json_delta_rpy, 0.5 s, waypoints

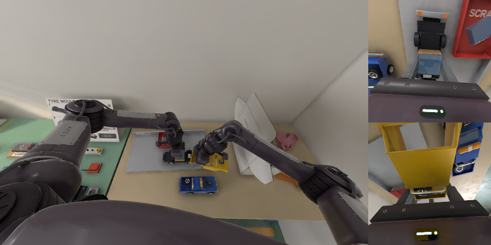R 410 24 143, 0 38 -93, -100 0 0, 71. L 447 125 79, 6 -5 -100, 97 22 5, 54. Base. Camera 132 17 761, 63 14 -77, 22 -98 0

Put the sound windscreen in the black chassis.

{"right": {"position": {"x": 0.0, "y": 0.2, "z": 0.1}, "rotation": {"roll": -0.1, "pitch": 0.0, "yaw": 0.0}, "grip": 0.56}, "left": {"position": {"x": -0.8, "y": -0.1, "z": -3.2}, "rotation": {"roll": 2.1, "pitch": 3.4, "yaw": 0.1}, "grip": 0.43}}
